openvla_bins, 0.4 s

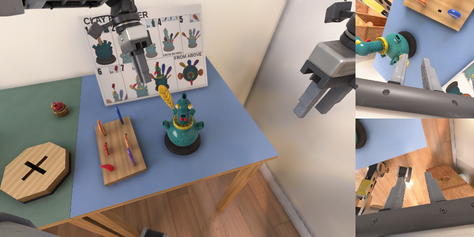R 251 -19 325, 0 64 77, 98 -16 13, 37. L -92 -112 484, 25 90 37, -48 -21 85, 26. Base. Head 13 50. Camera 468, 0 -64 -77

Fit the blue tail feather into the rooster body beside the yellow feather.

128 128 128 128 128 128 87 111 132 129 120 72 108 61 128 128 128 128 128
